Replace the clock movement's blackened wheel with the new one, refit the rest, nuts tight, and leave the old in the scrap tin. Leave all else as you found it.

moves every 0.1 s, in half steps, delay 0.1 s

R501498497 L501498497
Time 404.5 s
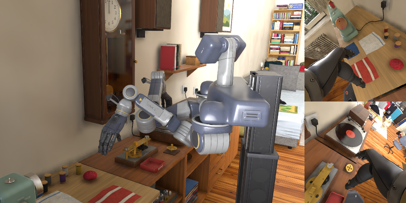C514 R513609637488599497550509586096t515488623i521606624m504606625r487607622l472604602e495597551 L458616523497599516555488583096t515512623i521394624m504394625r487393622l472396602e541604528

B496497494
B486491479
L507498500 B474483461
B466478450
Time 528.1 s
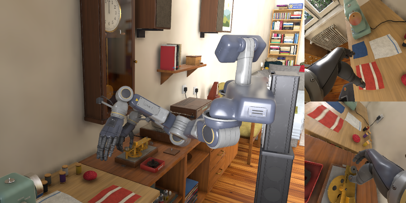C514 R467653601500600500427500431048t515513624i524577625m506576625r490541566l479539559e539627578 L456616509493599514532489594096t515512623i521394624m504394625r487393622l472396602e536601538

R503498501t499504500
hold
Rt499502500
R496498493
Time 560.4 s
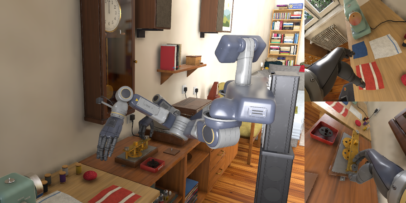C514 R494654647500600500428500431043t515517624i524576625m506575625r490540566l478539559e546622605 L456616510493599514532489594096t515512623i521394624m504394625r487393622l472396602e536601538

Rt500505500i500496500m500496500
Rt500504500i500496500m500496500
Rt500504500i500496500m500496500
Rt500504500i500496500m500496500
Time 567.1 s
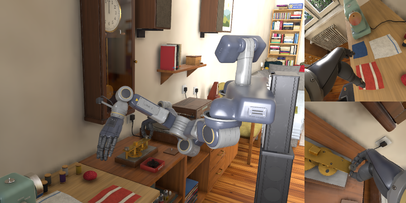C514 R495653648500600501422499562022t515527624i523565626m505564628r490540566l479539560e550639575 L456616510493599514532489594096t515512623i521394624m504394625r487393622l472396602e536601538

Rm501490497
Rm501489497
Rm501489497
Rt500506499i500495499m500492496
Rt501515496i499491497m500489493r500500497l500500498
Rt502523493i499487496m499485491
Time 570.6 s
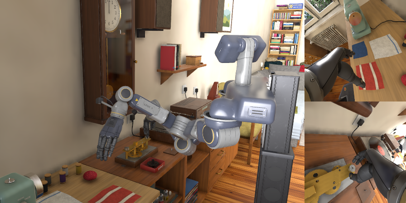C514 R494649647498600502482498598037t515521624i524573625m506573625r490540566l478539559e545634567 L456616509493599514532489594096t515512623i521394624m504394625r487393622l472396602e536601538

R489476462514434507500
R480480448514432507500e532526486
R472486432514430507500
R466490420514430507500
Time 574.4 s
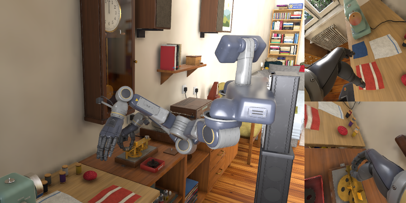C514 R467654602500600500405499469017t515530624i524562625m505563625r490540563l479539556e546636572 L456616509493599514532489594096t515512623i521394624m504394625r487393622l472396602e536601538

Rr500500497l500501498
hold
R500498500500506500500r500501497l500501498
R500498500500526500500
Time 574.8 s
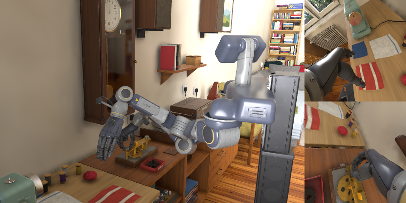C514 R467654602500600500405499469017t515530624i523562625m505562625r490540559l479540554e546636572 L456616509493599514532489594096t515512623i521394624m504394625r487393622l472396602e536601538

R502498499500546500500
R502498499500556500500m501490496r500501498l500501498
R500498500500558500500
R501498502500558500500e509504467
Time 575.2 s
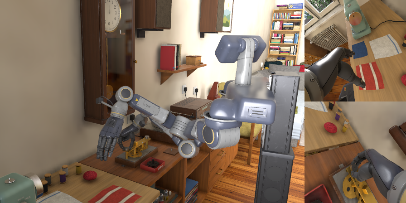C514 R467654601500600499400500509017t511530624i524561625m506563625r490541556l478542551e550639566 L456616509493599514531489594096t515512623i521394624m504394625r487393622l472396602e536601538

R501498502502558499500t508524491r499502499
R501498502502558499500
R501498502500558500500t511524491m499488495
R502498499500558500500
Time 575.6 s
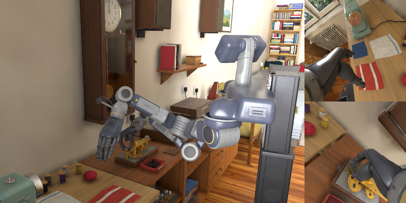C514 R467654602500600500411500545016t509531623i524562625m507562625r490543556l478542551e552639561 L456616509493599514532489594096t515512623i521394624m504394625r487393622l472396602e536601538

R501498497500554500500t513524491i498488496
R501496497500534500500
hold
Rt515524491
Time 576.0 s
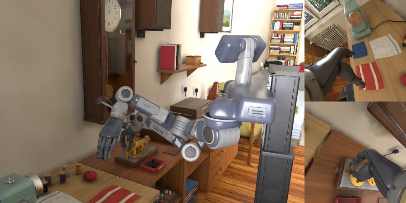C514 R467654602500600500429500571015t509531623i524561625m507562625r490543556l478542551e551638558 L456616509493599514532489594096t515512623i521394624m504394625r487393622l472396602e536601538

hold
R501496497500504500500t517524491
R501498497500520500500
R499498496500538500500
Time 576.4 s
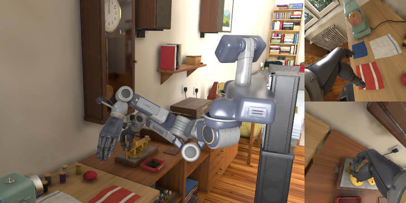C514 R468654602500600500431500573015t509531623i525561625m507561624r490543556l478542551e551638557 L456616510493599514532489594096t515512623i521394624m504394625r487393622l472396602e536601538

R498496494500546500500t517525490i496487495m499492496
R497496495500544500500
R497496495500526500500
R498496497500510500500t518525491i497486495m500494498
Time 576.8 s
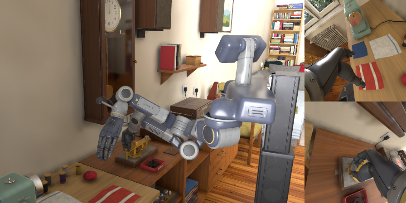C514 R468654602500600500456500590014t509531623i524562625m505559624r490543556l478542551e548635555 L456616509493599514532489594096t515512623i521394624m504394625r487393622l472396602e536601538

hold
hold
Rt510513497i498492498m500497499
Rt499500500i499500500m500500499
Rt500498500i500502500m500502500
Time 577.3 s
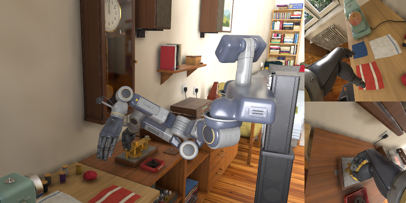C514 R468654602500600500458500591015t508531623i524562625m506559624r490543556l478542551e547635555 L456616509493599514532489594096t515512623i521394624m504394625r487393622l472396602e536601538

Rt501497500i500503500m500503500
Rt502497500i500504500m500504500
Rt504493500i500508500m500509500r500499502l500499501
Rt507492501m500511501r501497503l501497503
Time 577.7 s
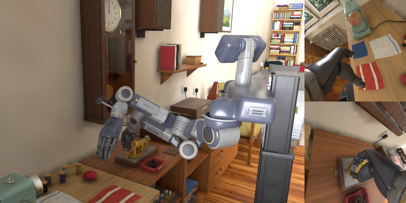C514 R467653602500600500458500591023t507527623i524566625m506563624r490543556l478542551e547634555 L456616509493599514531489594096t515512623i521394624m504394625r487393622l472396602e536601538

Rt507494501r500498506l500499504
Rt504498501m501504501r500499504l500499503
Rt502501500r500500503l500501504
Rr500500502l501499504
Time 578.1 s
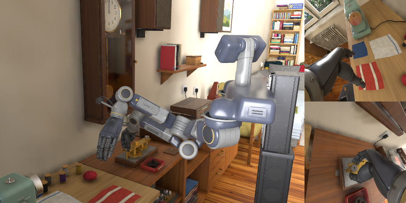C514 R467653602500600500458500591037t514520625i524572625m506573625r490541561l478540555e547634555 L456616509493599514531489594096t515512623i521394624m504394625r487393622l472396602e536601538

Rm500499500r500500502l501499504
Rr500500502
Rr500500502
Rr500500502
R502486499r500500502
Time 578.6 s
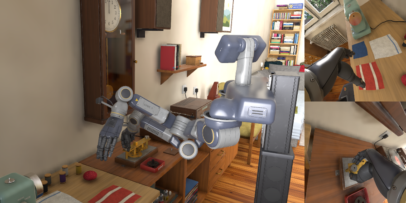C514 R467653602500600500458500591036t515521624i524572625m506572625r490540564l479539559e547634555 L456616509493599514532489594096t515512623i521394624m504394625r487393622l472396602e536601538

R502464499501498502500
R511438498503486505500t500491500i500509500m500509500
R526418495508470512500t500483500i500517500m500517500
R549416494512460514500e526522492
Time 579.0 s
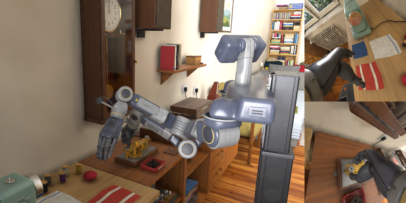C514 R468646602498600501454498589038t515520624i524574625m506574625r490540566l479539559e546633555 L456616509493599514532489594096t515512623i521394624m504394625r487393622l472396602e536601538

R577430492513456516500
R594452490513456516500
R606474489512462514500
R610490492508466512500
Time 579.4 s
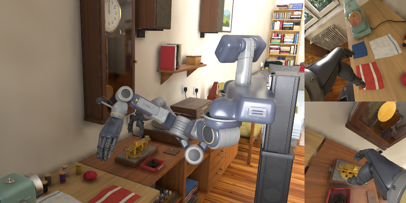C514 R482631600485599508429484569069t515505624i524589625m506589625r490540566l479539559e556641555 L456616509493599514532489594096t515512623i521394624m504394625r487393622l472396602e536601538

R613498492508466512500
R600500491508470509500
R579500493507476507500
R552500494503484505500
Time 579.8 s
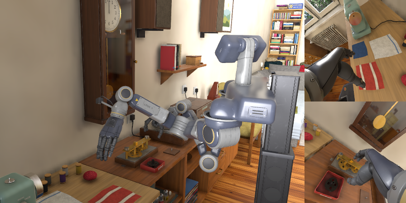C514 R507629598473596510416471545069t515504624i524589625m506589625r490540566l479539559e580654561 L456616509493599514532489594096t515512623i521394624m504394625r487393622l472396602e536601538

R522500497
hold
hold
R502500499
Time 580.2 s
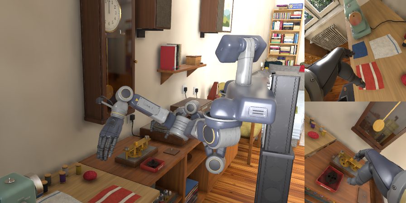C514 R512629598471595510414469541069t515504624i524589625m506589625r490540566l479539559e583654562 L456616509493599514531489594096t515512623i521394624m504394625r487393622l472396602e536601538

hold
hold
hold
hold
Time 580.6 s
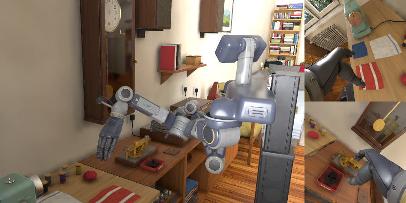C514 R512629598471595509414469541069t515504624i524589625m506589625r490540566l479539559e583654562 L456616509493599514532489594096t515512623i521394624m504394625r487393622l472396602e536601538

hold
hold
hold
hold
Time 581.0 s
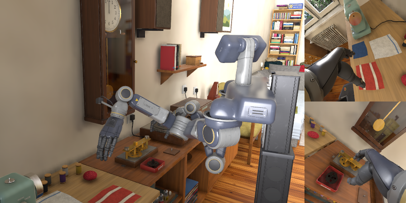C514 R512629598471595509414470541069t515504624i524589625m506589625r490540566l479539559e583654562 L456616509493599514532489594096t515512623i521394624m504394625r487393622l472396602e536601538

done
